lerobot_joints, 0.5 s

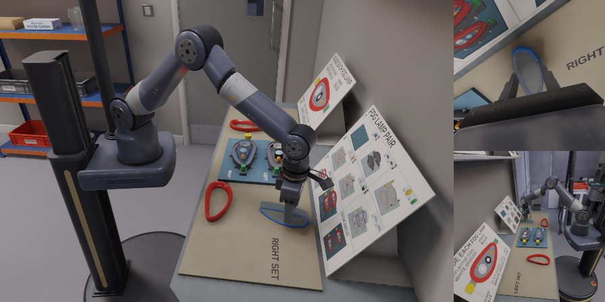R joints 35 56 63 0 61 -10, 522 -327 36, 0 0 -100, -43 -90 0, 49. Torso joints 542. Base. Camera 307 -953 625, 6 85 -52, 100 -7 -1
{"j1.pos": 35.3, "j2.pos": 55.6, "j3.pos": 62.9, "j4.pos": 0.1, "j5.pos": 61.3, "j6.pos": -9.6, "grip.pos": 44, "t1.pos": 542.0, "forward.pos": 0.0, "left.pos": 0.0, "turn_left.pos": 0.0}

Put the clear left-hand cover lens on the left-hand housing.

{"j1.pos": 35.0, "j2.pos": 53.6, "j3.pos": 62.7, "j4.pos": 0.1, "j5.pos": 63.6, "j6.pos": -9.3, "grip.pos": 39, "t1.pos": 542.1, "forward.pos": 0.0, "left.pos": 0.0, "turn_left.pos": 0.0}
